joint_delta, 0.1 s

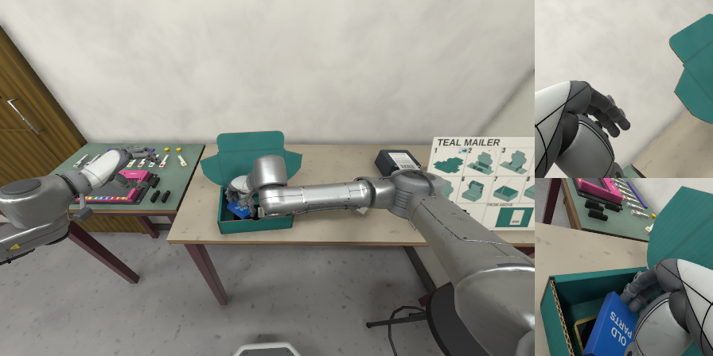R joints 62 34 -74 120 38 -69 58, 546 66 911, -2 2 -100, 73 68 0, 76, tips 11 4 134, 25 98 136, 7 94 135, -11 90 131. L joints 3 83 -23 121 -17 -5 92, 582 330 1043, 56 -32 -77, -66 38 -64, 59, tips 12 -13 134, 25 -89 135, 7 -89 135, -11 -89 132. Torso joints 721. Base. Camera 138 -1 1425, 73 -3 -69, -5 -100 0

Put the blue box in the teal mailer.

R482493490486477513496480t500517499i499486500m500498500r500499500 L501499499498500501500501t500500500i500500500m500500500r500500500 B500500500
